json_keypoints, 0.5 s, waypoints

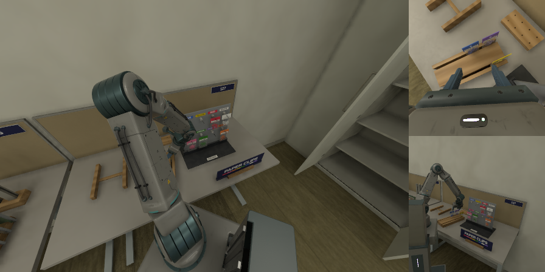R 322 -336 183, 53 12 -84, 20 -98 -2, 69. Base. Head -69 43. Camera -47 73 787, 26 -69 -68, -94 -35 0
{"arm": {"points": [258.7, -350.4, 283.7, 312.9, -292.0, 183.6, 330.7, -379.1, 181.9]}, "base": [0.0, 0.0, 0.000], "head": [-1.210, 0.747]}

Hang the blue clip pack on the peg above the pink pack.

{"arm": {"points": [346.0, -339.7, 218.8, 379.4, -266.0, 119.6, 426.8, -341.3, 119.6]}, "head": [-1.207, 0.747]}
